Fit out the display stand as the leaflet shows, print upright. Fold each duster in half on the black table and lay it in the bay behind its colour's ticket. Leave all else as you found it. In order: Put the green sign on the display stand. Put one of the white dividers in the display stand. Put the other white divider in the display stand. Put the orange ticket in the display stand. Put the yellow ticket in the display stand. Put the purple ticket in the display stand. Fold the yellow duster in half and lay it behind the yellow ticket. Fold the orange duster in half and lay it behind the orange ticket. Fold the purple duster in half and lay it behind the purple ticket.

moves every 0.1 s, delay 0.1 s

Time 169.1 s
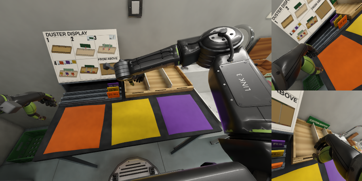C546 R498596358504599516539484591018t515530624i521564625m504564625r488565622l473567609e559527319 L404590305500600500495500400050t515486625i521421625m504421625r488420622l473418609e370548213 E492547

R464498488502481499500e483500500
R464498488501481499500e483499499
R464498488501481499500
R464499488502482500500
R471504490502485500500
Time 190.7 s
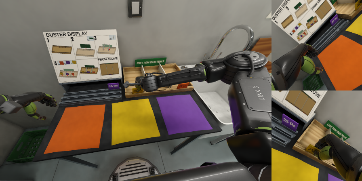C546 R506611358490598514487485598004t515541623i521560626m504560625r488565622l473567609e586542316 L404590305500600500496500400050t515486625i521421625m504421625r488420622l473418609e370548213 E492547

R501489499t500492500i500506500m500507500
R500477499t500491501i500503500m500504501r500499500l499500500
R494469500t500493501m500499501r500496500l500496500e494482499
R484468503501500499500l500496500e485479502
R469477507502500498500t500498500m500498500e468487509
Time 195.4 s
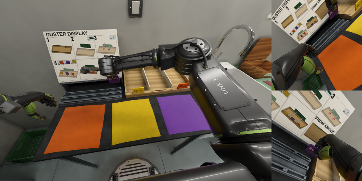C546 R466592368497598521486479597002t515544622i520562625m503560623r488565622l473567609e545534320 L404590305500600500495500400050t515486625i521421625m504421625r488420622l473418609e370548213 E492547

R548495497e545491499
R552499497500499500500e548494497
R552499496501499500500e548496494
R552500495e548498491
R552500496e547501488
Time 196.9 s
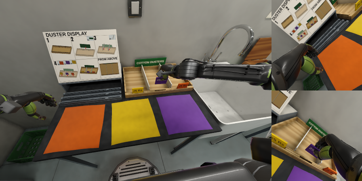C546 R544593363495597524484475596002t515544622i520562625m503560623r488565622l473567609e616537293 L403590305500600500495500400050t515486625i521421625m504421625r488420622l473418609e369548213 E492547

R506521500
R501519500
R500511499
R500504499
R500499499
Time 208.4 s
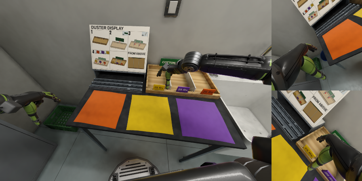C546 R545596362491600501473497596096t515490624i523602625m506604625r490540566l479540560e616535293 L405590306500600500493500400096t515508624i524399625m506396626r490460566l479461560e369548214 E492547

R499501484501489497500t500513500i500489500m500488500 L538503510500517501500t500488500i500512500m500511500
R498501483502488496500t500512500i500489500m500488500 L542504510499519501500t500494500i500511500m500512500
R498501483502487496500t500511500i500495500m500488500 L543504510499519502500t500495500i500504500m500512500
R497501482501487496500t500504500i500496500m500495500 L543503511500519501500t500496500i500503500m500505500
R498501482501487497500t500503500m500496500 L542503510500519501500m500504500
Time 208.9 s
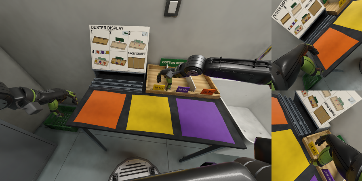C546 R544597354497600503454496589057t515511624i523582625m506583625r490540566l479540560e619536289 L425593311497600499463498407057t515490625i524419625m506416626r490460566l479461560e368554232 E492547

R498501482501488497500t501507500i500495500m500497500r500500499l500500499 L542504510500519501500t500497500
R498500481501488496500t500502500i500499500m500498500r499500500 L543504510500519501500t500494500i500504500m500505499r500500499l500500499e513510545
R498500482502487496500t500508499i500496499m500495499r500500499 L543503510499519501500t500500499i500501500m500501500r500499500l500500499e516507546
R498501482502487496500t500498500i500501500m500501500r500500501l500499500 L542503510499519501500t500500499i500499500r500499500l501500500
R497502482501487496500t500497500m500501500 L542504510500519501500t500502500r500500501l500500501
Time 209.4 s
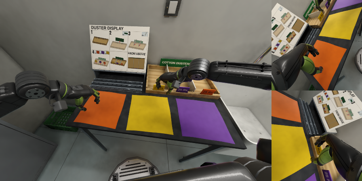C546 R542598345503600506434498575046t515517624i523578625m506578625r490540566l479540559e621537286 L448595318495600499432496427047t515484624i524423626m506422625r490460566l479461559e374560257 E492547

R497501482501488496500e501497497 L542504510500519501500
R497501482501488496500 L542504510500519501500
R497501482501487497500 L542503510500518501500
R498501481501487497500 L542503509500518501500
R498501481501488496500 L541503510500519501500
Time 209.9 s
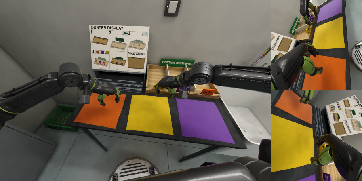C546 R541599336509599510418502557049t515515624i523579625m506579625r490540566l479539559e623537283 L470598324492600500411493455050t515486624i524421625m506421626r490460567l479461560e388564279 E492547

R497502482502488496500 L540505509500519501500
R496504483501488496500 L539507509500518501500
R497513486501490497500 L531515507500514500500
R498521490501493498500 L521523505500510500500
R498524493 L510525502501505500500
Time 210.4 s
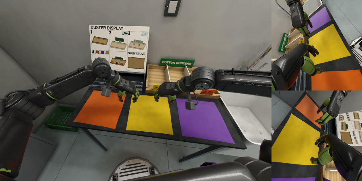C546 R540603327512598515408506538049t515514624i523579625m506579625r490540566l479539559e623539282 L491602329491600502401491487050t515486624i524421625m506421626r490460567l479461560e407567294 E492547

R498521496500499500500 L503521500
R499512498 L500513499
R499503499
hold
hold
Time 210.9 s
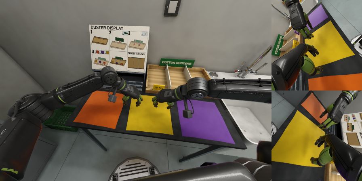C547 R540612326513598515407507535049t515514624i523579625m506579625r490540566l479539559e623542283 L494612330490600503401491491050t515486624i524421625m506421626r490460567l479461560e410572295 E492547

hold
L498499499
R498499500 L497499498
hold
hold
L499498499
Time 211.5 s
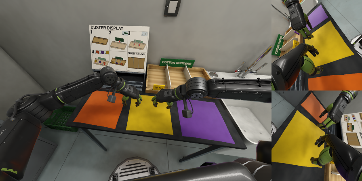C546 R539612326513598515407507535049t515514624i523579625m506579625r490540566l479539559e623542284 L494612330491600503401491491050t515486624i524421625m506421626r490460567l479461560e410572294 E492547

hold
R500500498 L499500499
R500507497 L499507499500501500500e500501500
R500515495 L499515499e500504499
R500519494 L499519499
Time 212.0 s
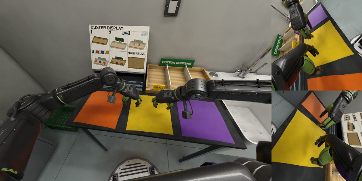C546 R540614326513598515407507535049t515514624i523579625m506579625r490540566l479539559e623542284 L494614330490600503401491492050t515486624i524421625m506421626r490460567l479461560e409572295 E492547

R501518495500501500500 L499519498500501500500
R500515496 L499514498
R500510498e500510501 L499509499
R499507499e500510501 L499507499
R500506499e499507501 L499507499
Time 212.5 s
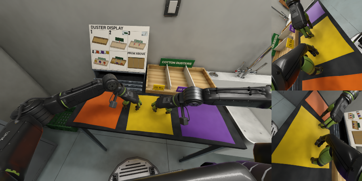C546 R540623324513598515407507536049t515514624i523579625m506579625r490540566l479539559e623547284 L494622330490599503401491493050t515486624i524421625m506421626r490460567l479461560e410576293 E492547

R499503499e501504500
R500502499e500503500
Ri501501500e498500502
Ri501502500
hold
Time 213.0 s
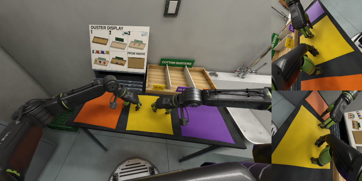C546 R540624324512598515407506536049t515514624i523578625m506579625r490540566l479539559e623549285 L494623330491600503401491493050t515486624i524421625m506421626r490460567l479461560e410577293 E492547

L499501499
Ri501502501
R498501499
R496501499
R494501499i501504501
R492501499
R491501499i502508501
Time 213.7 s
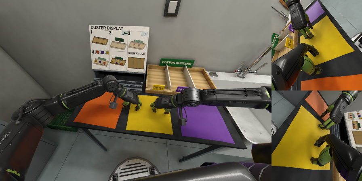C546 R538624325512598515407506536047t515514624i523575625m506579625r490540566l479539559e622548286 L494623330491600503401491493050t515486624i524421625m506421626r490460567l479461560e409577293 E492547

R491501499i502509500 Li500499500
R492501499i502510500
R494501499i502510500
Ri502510501 Li500498500
Ri502511501 L499501499
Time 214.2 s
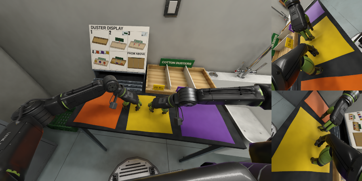C546 R535624325513598515407506536048t515514624i524576625m506579625r490540566l479539559e620548290 L494623330491600503401491493050t515486624i524421625m506421626r490460567l479461560e409577293 E492547

hold
R499500499i501512500 L499500499
R499493500 L499493498500500500500
R499486504500500500500i501510500 L499486495500500499500m500500499
R500484516501499502500i500501500 L499483482500500497500i500500501
R502487529502499504500i499493500 L500487467500500496500i500501500
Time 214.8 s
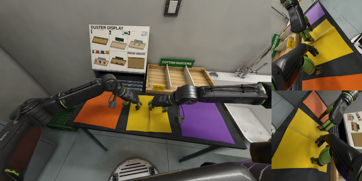C547 R535620326512598515407506536054t515514624i525588625m506579625r490540566l479539559e620547289 L494620328492600503401492493051t515486624i524419625m506421625r490460567l479461560e409576293 E492547

R501488536503499506500i499492500 L503489459501500495500m500500501
R499489538503499508500i499494500 L508490458501500495500
R495492531503498509500 L520493465500500500500
R491496522504498509500 L533496473499500505500
R488499515504498510500 L543498479499500509500
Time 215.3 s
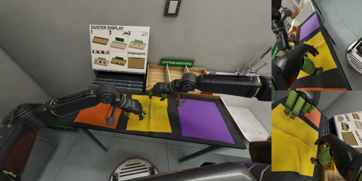C546 R534615345498598520406492533050t515514624i524580625m506579625r490540566l479539559e619546291 L501615310496600504400496493050t515486624i524421625m506421626r490460567l479461560e405578290 E492547

R487500511504498510500e494504507 L546500483499500510500
R488506507503499507500 L537506488499500507500e546494519
R490512503502499504500 L525512492500500504500e530499509
R493514500 L512513496e516505502
R496512499 L504512498
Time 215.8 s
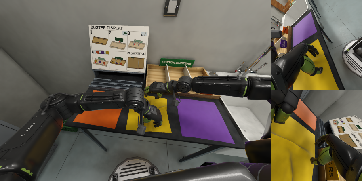C547 R527619350485596524407478530050t515514624i524580625m506579625r490540566l479539559e615548294 L519619303483599502402483493050t515486624i524421625m506421626r490460567l479461560e428576301 E492547

R498509498 L501510499
R499507498 L500508499
R500504499
R500503499 L499501499
hold
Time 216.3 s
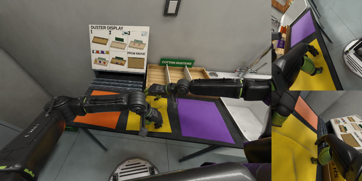C546 R527622350485596525407478530050t515515624i524580625m506579625r490540566l479539559e615550296 L520623303484599503402484493050t515486624i523421625m506421626r490460567l479461560e430578301 E492547

hold
R498502499 L497501499
R496502499 L496502499m500499499
R492502500 L492502500i500499501
R488502500t501501501 L487502500
R484502500 L483502501
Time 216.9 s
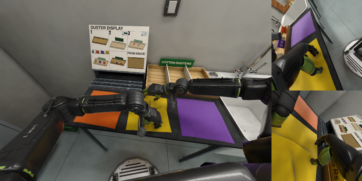C546 R525622350486596525407478530055t514509624i524580625m506579625r490540566l479539559e613550297 L518623303485599503401485493052t515486624i524418626m506420625r490460567l479461560e428579300 E492547

R482503501t502507501 L480503502i500505500
R483503501t504509500 L480503502i500508500m500500501
R485503500500500502500t505512500 L483503501i499510500
R490503499t506513500 L489503500i499511499
Rt506512500 L494503500i499512499
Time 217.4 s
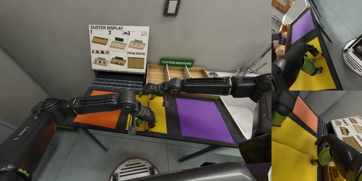C546 R518622351486596525407478530055t512509624i524580625m506579625r490540566l479539559e609552301 L511622304485599502401485493054t515486624i524415626m506420626r490460567l479461560e421578298 E492547

Rt506512499 Li499511499
Rt507511499
Li499507500
hold
R498501498t504503500 Li500503500m500501500
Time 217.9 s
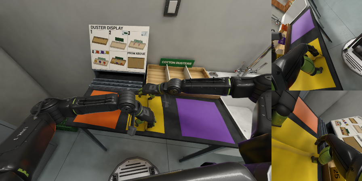C546 R518623351485596525407478530045t516519624i524580625m506579625r490540566l479539559e609552301 L511623304485599502401485493049t515486624i523424625m506420626r490460567l479461560e420578298 E492547

Rt504502500
R498500498500500500500t501506500i500495500m500495500 L497501499t500495500i500507500m500506500
R498498498500500499500t500504500 L496499499500500500500i500505500
R498497498499501498500i500495500m500495500 L497498499500500498500t500495500i500505500m500505500
R500497499499501496500t499502500i500495500m500495500 L499499499500500496500t500496500i500505500m500505500
R502499499498501494500i500495500m500495500 L501500498501500494500t500496500i500505500m500505500
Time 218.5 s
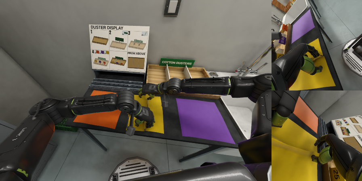C547 R518622351487596524407480531036t516523624i524574625m506573625r490540566l479539559e609552301 L511623304486599502401487493038t515481624i524429625m506427626r490460567l479461560e419579297 E492547

R502500499498502493500t499502500i500495500m500495500 L502500498501500493500t500496500i500505500m500506500
R502501499498502493500t500502500i500495500m500495500 L502500499501500492500t500495500i500505500m500506500
R502500499497501493500t500503500i500495500m500495500 L502501499501501492500t500495500i500505500m500506500
R502500499498501494500i500495500m500495500 L502501498500501494500t500495500i500505500m500506500
R502499498499501496500t500503500i500495500m500495500 L502500498500500497500t500495500i500506500m500506500
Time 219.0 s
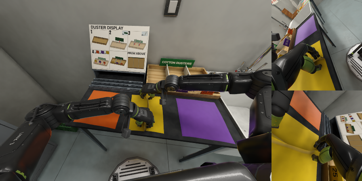C547 R520623351500598519406493533024t515526624i524566625m506565625r490540566l479539559e607550304 L513624304500600504400500493022t515474625i524437626m506436626r490460567l479461560e415583293 E492547

R503499498t500503500i500495500m500495500 L503499499t500495500i500506500m500506500
R503499499t500503500i500495500m500495500 L504499499t500495500i500506500m500506500
R503499499t500503500i500495500m500495500 L503499499t500495500i500506500m500506500
R503499499t500504500i500494500m500495500 L502499498t500495500i500506500m500506500
R502499498t500504500i500494500m500495500 L502499498t500495500i500506499m500506499
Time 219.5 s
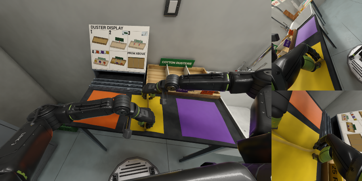C547 R522623350502598519406496534012t515530624i524558626m506557625r490540566l479539559e607549304 L515624303501600504400501493006t515467625i524446626m506446626r490460567l479461560e416584293 E492547

Rt500504500i500494500m500495500 Lt500495499i500506498m500506499
Rt500504501i500494500m500495500 Lt500494500m500505500
R499498499t500504500i500494499m500495500
Rt500505500i500495499m500495500 L499499499500500499500t500494498i499502500m500503498r500500499l500500499
Rt500507500 Lt501486495i497506498m499508495r500500497l500500498
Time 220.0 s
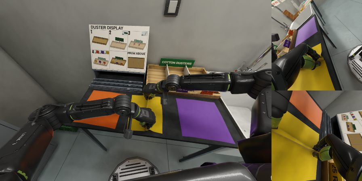C547 R522623350502598519406496534000t515535625i525550626m506550626r490540566l479539559e607549303 L515624303501600504400501493000t515464626i525451625m507450627r490460567l479461560e417584293 E492547

Ri499497499m500496499 Lt502480492i496510496m499511494l501500497
Rt500510497i498495498m500494497r500500499 Lt502479493r500500497
Rt501517494i497492497m499490495r500500497l500501498 Lm498511495r500500497l501499497
Rt502523491i496489495m498488493l501500497 Lr500500497
Rr500500497l501501497 Lt502479492r500500497l500500498
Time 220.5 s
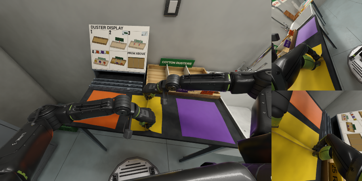C547 R522623350502598519406496534000t515535626i525549625m507550627r490540565l479539558e607549303 L515624303502600504400502493000t515464625i524451625m509451627r490460562l479460556e416584293 E492547

R500495499i496490496r500500497l501501497 L501495499r500500497l500500498
R502488499r500500497 L503488499l500500498
R503482499t501521492r500500497l500500498e504489496 L505481500r500499497l500499498
R504480498r500500497l500500498e503488496 L506478500l500499498
R503480498l500500498 L505479500
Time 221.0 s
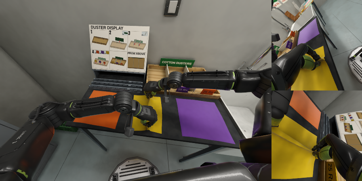C547 R524618350502598519406496534000t516537625i525548625m504547625r490540560l479540554e608547302 L517618304502600504400502493000t515464625i524451625m508451627r490459558l479460553e418582295 E492547

R503482498r500501497l500501498 L504481500r499499499l500499499
R502487499 L503486499l500499499
R500494499l500501499 L501493499r500499499
R499498499r499501499l500501499 Lr500498499
hold
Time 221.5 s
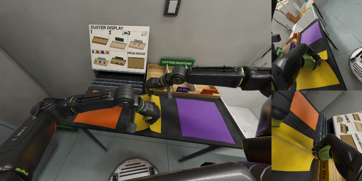C547 R525612350502598519406496534000t516537625i525548625m504547625r491541557l479541552e610543300 L519611304502600504400502493000t515464625i524451625m508451627r490458556l478458551e421578298 E492547

Rr499502499
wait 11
R503488498 L502489499
R507478498 L506478498
R513470497 L513470497
R519468496 L519468496
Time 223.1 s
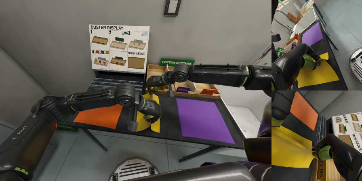C547 R527607350502598519406496534000t516537625i525548625m504547625r490543556l478542551e612542298 L520607304502600504400502493000t515464625i524451625m508451627r490457556l478458551e422576299 E492547

R524468496 L525469495
R526474497 L526474496
R516488498 L515488497
R501503499 L501503499500500500500
R487515500e492497510 L487515501
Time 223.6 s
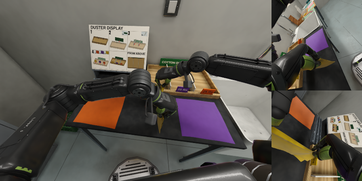C546 R537594349502598519406495534000t516537625i525548625m504547625r490543556l478542551e619541289 L531594303502600504400502493000t515464625i524451625m508451627r490457556l478458551e434568305 E492547

R479522501e489499515 L479522502
R475524502e484503520 L475525501
R474526501 L474526501
R473525501 L474525501
R473524501 L474524502
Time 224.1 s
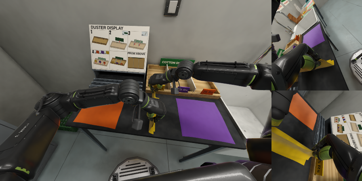C547 R528606350503598518406496534000t516537625i525548625m504547625r490543556l478542551e613541297 L522606304502600504400502493000t515464625i524451625m508451627r490457556l478458551e424575300 E492547

R474522501 L474523502
R474520501 L474520502
R475517501 L475518502e477504486
R476516502 L477517502
R479514501 L479514501
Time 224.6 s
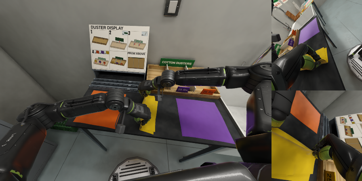C547 R514618351503598519406496534000t516537625i525548625m504547625r490543556l478542551e602546307 L508618305502600504400502493000t515464625i524451625m508451627r490457556l478458551e410581291 E492547

R483511500e485505510 L483511501
R490505500 L490505500
hold
hold
hold
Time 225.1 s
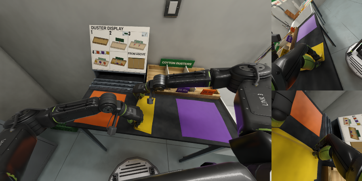C547 R507624352503598519406496534000t516537625i525548625m504547625r490543556l478542551e595550312 L501624306502600504400502493000t515464625i524451625m508451627r490457556l478458551e404582287 E492547

L500499499
hold
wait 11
R503488499 L502489499
R506476498 L505477498
R508466498 L508466497
